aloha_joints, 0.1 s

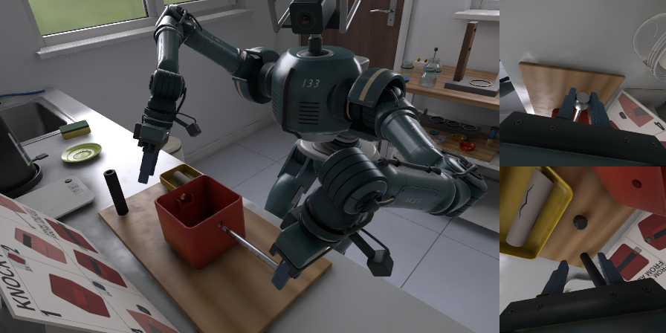R joints 131 15 -126 89 -74 59 -74, 562 -65 100, 46 0 -89, 58 76 29, 55. L joints 80 53 -50 72 91 -103 -73, 548 359 92, 16 -34 -93, 99 0 17, 26. Torso joints 248. Base. Camera 806 594 512, -55 -65 -53, -73 68 -7
[1.391, 0.928, -0.872, 1.254, 1.580, -1.797, -1.274, 0.24, 2.288, 0.253, -2.207, 1.555, -1.284, 1.024, -1.292, 0.50, 0.248, 0.000, 0.000, 0.000]

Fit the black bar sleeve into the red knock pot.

[1.390, 0.928, -0.870, 1.253, 1.582, -1.796, -1.274, 0.13, 2.302, 0.178, -2.234, 1.570, -1.474, 1.056, -1.272, 0.50, 0.248, 0.000, 0.000, 0.000]
